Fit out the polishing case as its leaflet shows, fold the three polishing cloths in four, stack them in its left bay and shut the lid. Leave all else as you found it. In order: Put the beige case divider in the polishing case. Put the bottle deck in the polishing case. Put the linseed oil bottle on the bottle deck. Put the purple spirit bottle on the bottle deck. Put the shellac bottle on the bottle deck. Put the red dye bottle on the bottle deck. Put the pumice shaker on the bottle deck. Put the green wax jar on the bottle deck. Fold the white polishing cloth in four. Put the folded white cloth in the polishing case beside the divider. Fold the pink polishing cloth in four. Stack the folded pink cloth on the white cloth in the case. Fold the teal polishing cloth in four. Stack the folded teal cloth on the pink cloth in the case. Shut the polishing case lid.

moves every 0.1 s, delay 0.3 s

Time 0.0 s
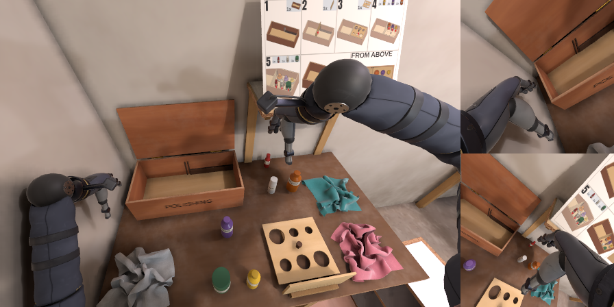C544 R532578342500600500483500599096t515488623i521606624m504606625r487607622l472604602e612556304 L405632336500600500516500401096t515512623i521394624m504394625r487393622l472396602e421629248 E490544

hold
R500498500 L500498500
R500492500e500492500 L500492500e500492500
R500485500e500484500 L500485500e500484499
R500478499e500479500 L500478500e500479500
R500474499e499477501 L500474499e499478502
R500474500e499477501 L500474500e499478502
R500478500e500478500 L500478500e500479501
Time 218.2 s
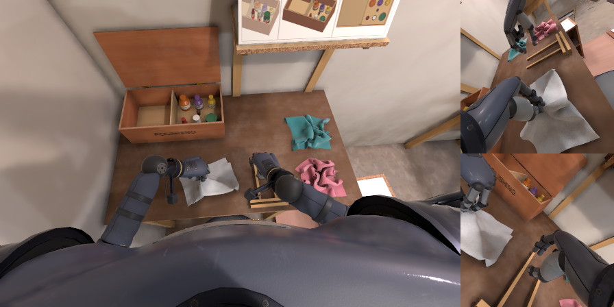C566 R525669310495599511468488594030t515524625i524569625m506569625r490541566l479539559e602614237 L472677305502600501407502464000t513460625i524453625m507450626r490458556l478458551e421625225 E494566

hold
hold
L500495501
L499489501500499500500
L499484502500498500500m496525483
L499480502500497500500
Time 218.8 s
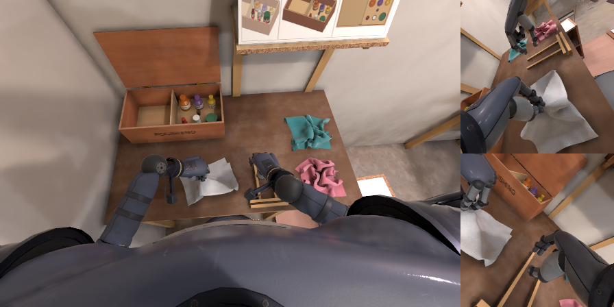C566 R525669310495599511468488594030t515524625i524569625m506569625r490541566l479539559e602614237 L473676305502600501407502464000t513460625i524453625m507450626r490458556l478458551e421625225 E494566

L499477503500497500500
L499477503500497500500e502501501
L498478504500496500500e503501502
L497479505500495500500e502501503
L494481507500494500500e501501503
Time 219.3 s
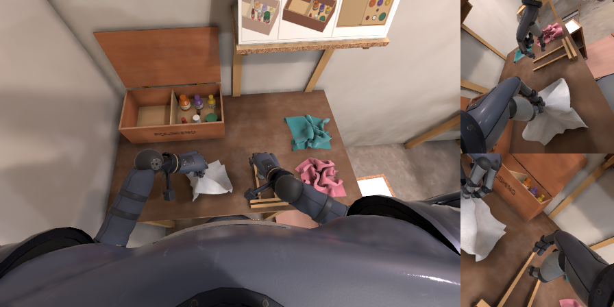C566 R525669310495599511468488594030t515524625i524569625m506569625r490541566l479539559e602614237 L472665306502600501409503459000t513460625i524453625m507450626r490458556l478458551e421625225 E494566

L493483508500493500500
L492486508500492500500
L492488508500492500500
L492488508500492500500
L492488509500492500500
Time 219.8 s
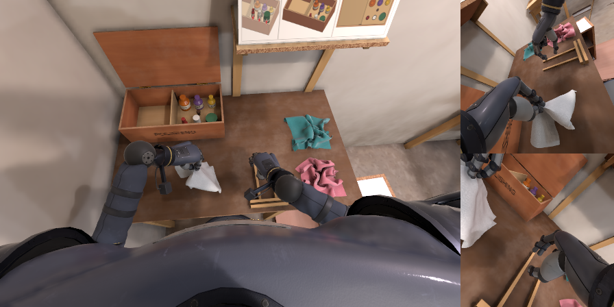C566 R525669310495599511468488594030t515524625i524569625m506569625r490541566l479539559e602614237 L469655310502600501414503449000t513460625i524453625m507450626r490458556l478458551e422626227 E494566

L493490508500493500500
L494491506500495500500
L495493505500496500500
L497495503500497501500
L499498501
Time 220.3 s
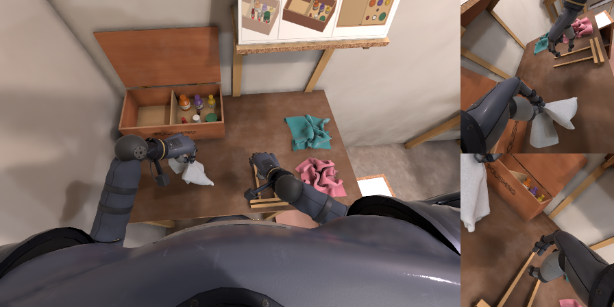C566 R525669310495599511468488594030t515524625i524569625m506569625r490541566l479539559e602614237 L465649314502600502422503438000t513460625i524453625m507450626r490458556l478458551e422626229 E494566

L500499500500499500500
hold
L500500500
hold
hold
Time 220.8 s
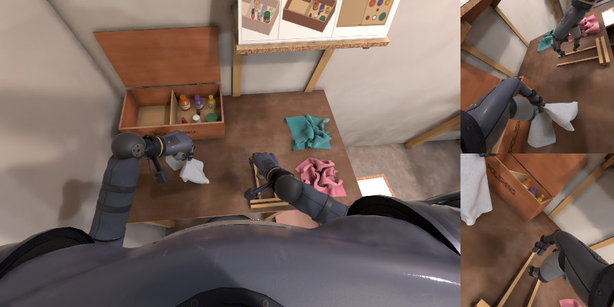C566 R525669310495599511468488594030t515524625i524569625m506569625r490541566l479539559e602614237 L464648315502600502424502435000t514460625i524453625m507450626r490458556l478458551e423626229 E494566

hold
hold
hold
hold
hold
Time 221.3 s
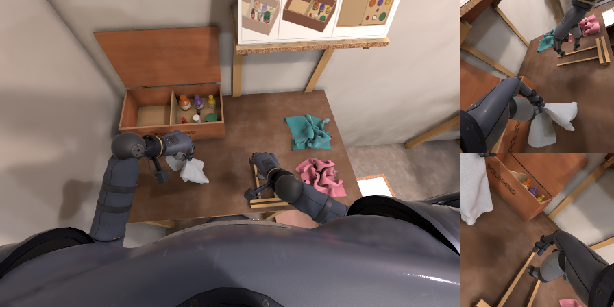C566 R525669310495599511468488594030t515524625i524569625m506569625r490541566l479539559e602614237 L464648315502600502424503436000t514460625i524453625m507450626r490458556l478458551e423626229 E494566

hold
hold
hold
hold
hold
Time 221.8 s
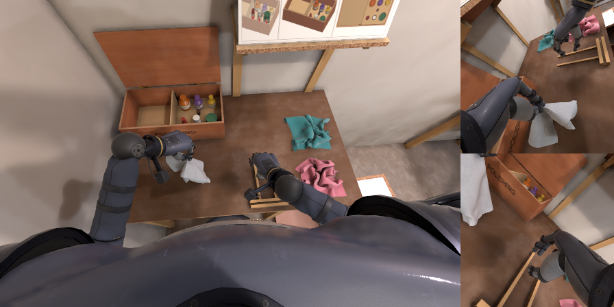C566 R525669310495599511468488594030t515524625i524569625m506569625r490541566l479539559e602614237 L464648315502600502424503436000t514460625i524453625m507450626r490458556l478458551e423626229 E494566

hold
hold
hold
hold
hold
hold
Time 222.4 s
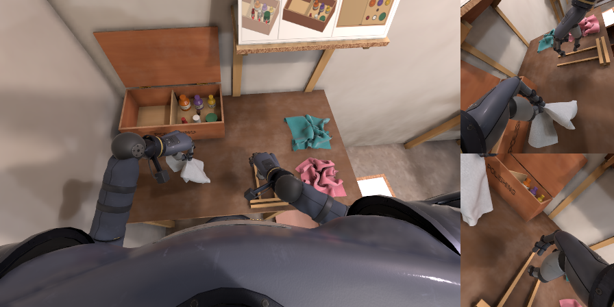C566 R525669310495599511468488594030t515524625i524569625m506569625r490541566l479539559e602614237 L464648315502600502424502436000t514460625i524453625m507450626r490458556l478458551e423626229 E494566

hold
L496500502500498500500
L491500503500495500500
L485499505500491500500
L481499507500489500500
L480499507500488500500e504500495
L480499507500488500500e505501496
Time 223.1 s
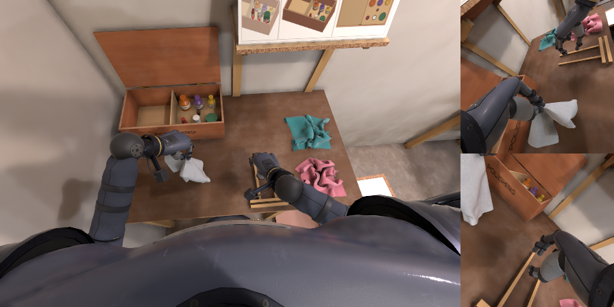C566 R525669310495599511468488594030t515524625i524569625m506569625r490541566l479539559e602614237 L462648316502600502427503432000t514460625i524453625m507450626r490458556l478458551e422626228 E494566

L480499508501488500500e504501497
L479500508501488501500e503501498
L480500507500488500500e503500499
L480499507500488500500e503500500
L480499507500488500500i492522488e503500500
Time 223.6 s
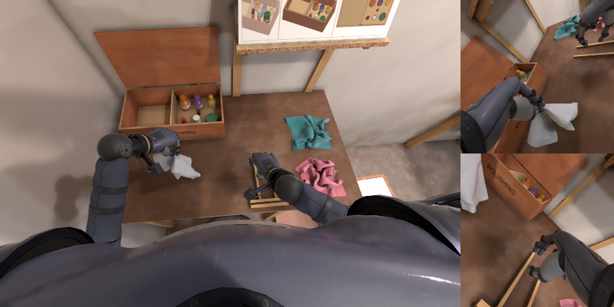C566 R525669310495599511468488594030t515524625i524569625m506569625r490541566l479539559e602614237 L451648320502600503444503417000t514460624i524453625m507450626r490458556l478458551e424627227 E494566

L480500507500489500500e504501501
L480500508500489501500
L480499508500488501500
L480499507501488500500
L479499507501488500500
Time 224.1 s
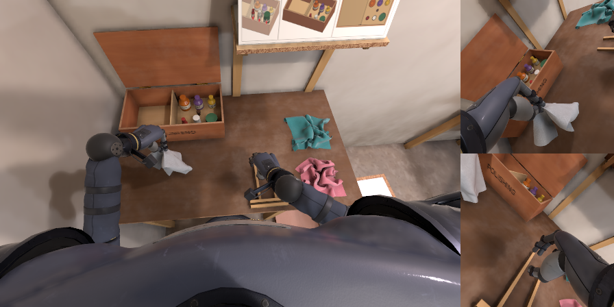C566 R525669310495599511468488594030t515524625i524569625m506569625r490541566l479539559e602614237 L440648324502600503463503407000t514460624i524453625m507451626r490458556l478458551e426627227 E494566

L480499507500488500500e495499504
L480499508500488500500e488498504
L479499509500488500500e491499505
L479500510501488501500
L481500516501490501500
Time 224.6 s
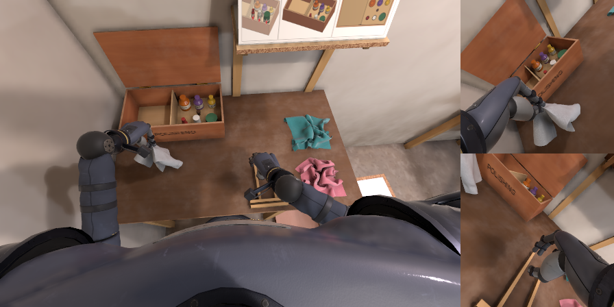C566 R525669310495599511468488594030t515524625i524569625m506569625r490541566l479539559e602615237 L429647328501600503484503401000t514460624i524453625m506451626r490458556l478458551e424627229 E494566

L482501524502491500500
L485501529502493500500
L488502531503496500500
L491503532504498501500
L492504532504498501500
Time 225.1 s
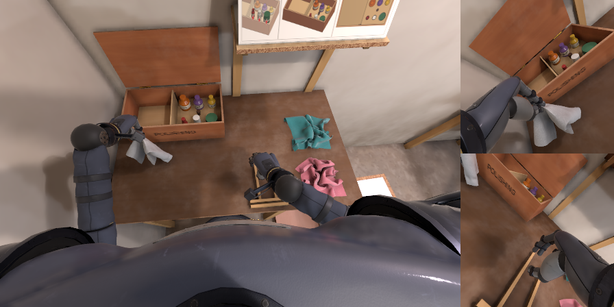C566 R525668310495599512468487594030t515524625i524569625m506569625r490541566l479539559e602614237 L418647337500600505503505400000t514460624i524453625m506451626r490458556l478458551e424627238 E494566

L495505532504499500500
L497506532504499500500
L497507533504499501500
L497508533504500501500e491492521
L497509532504500500500e489491520
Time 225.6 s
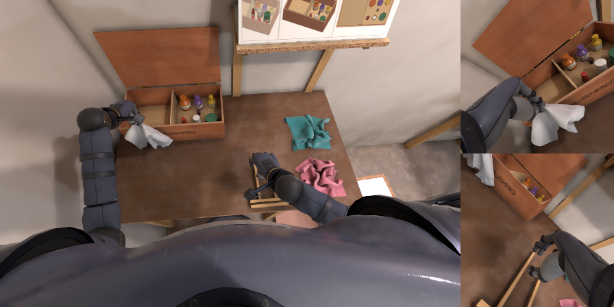C566 R525669310495599512468488594030t515524625i524569625m506569625r490541566l479539559e602614237 L414650355499599511507511401000t514460624i524453625m506451626r490458556l478458551e424626251 E494566

L496511530504500500500
L497515529504500500500
L498517528504500500500
L499516524503500501500
L499514520503500501500
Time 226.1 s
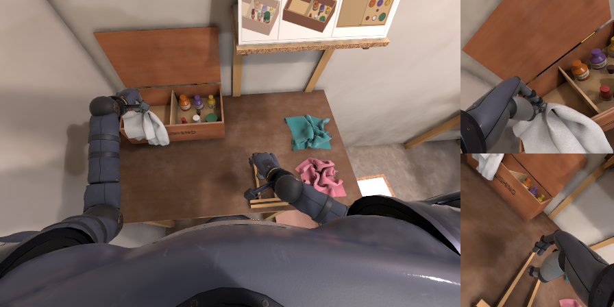C566 R525669310495599512468488594030t515524625i524569625m506569625r490541566l479539559e602614237 L412655372499598518507518402000t514460624i524453625m506451626r490458556l478458551e422622263 E494566

L499511514
L499508509502499500500
L499504505
hold
hold
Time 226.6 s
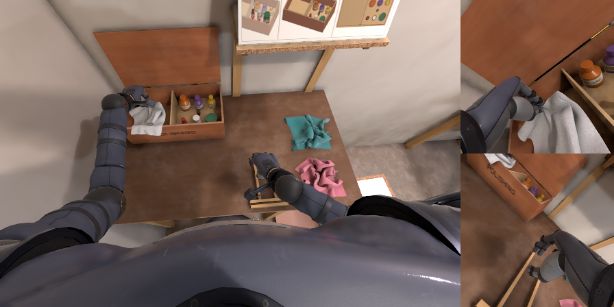C566 R525669310495599511468488594030t515524625i524569625m506569625r490541566l479539559e602614237 L411663383498598522506522403000t514460624i524453625m506451626r490458556l478458551e423619270 E494566

hold
hold
hold
hold
hold
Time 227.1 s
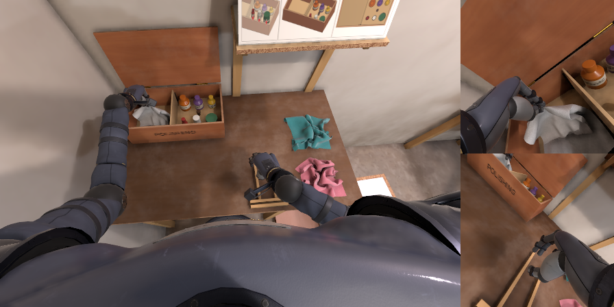C566 R525669310495599511468488594030t515524625i524569625m506569625r490541566l479539559e602614237 L411663384498597523507523403000t514460624i524453625m506451626r490458556l478458551e423619271 E494566

hold
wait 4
L500495499499500500500
L500489498
L500483496498500500500
L501481494497500499500
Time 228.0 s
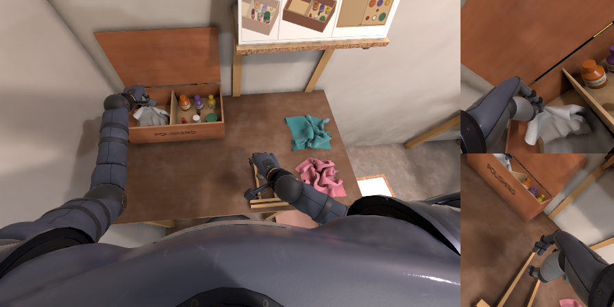C566 R525669310495599511468488594030t515524625i524569625m506569625r490541566l479539559e602614237 L411663384498597522507522403000t514460624i524453625m506451626r490458556l478458551e423619271 E494566

L501480491496500499500
L501481488496500500500
L501484485496500500500
L502487482496500499500
L502491479497500499500
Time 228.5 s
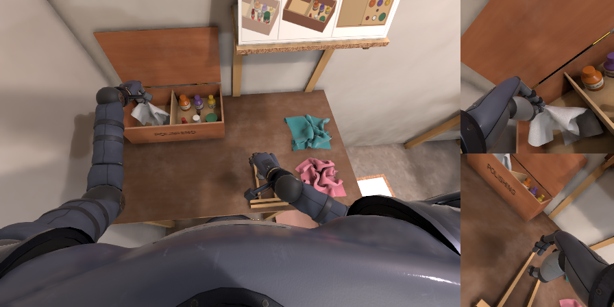C566 R525669310495599511468488594030t515524625i524569625m506569625r490541566l479539559e602614237 L412654380499598517507517402000t514460624i524453625m506451626r490458556l478458551e422619269 E494566

L502494478497500500500
L502497478496500500500
L502499479
L502501481497500500500
L501501483
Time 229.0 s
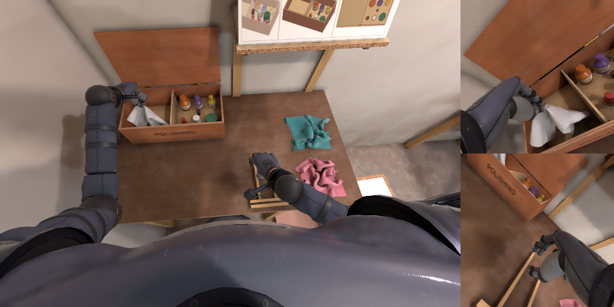C566 R525669310495599511468488594030t515524625i524569625m506569625r490541566l479539559e602614237 L413648370499599512507512401000t514459624i524453625m506451626r490458556l478458551e420621262 E494566

L501501487498500500500
L501501491
L500500496499500499500
hold
hold
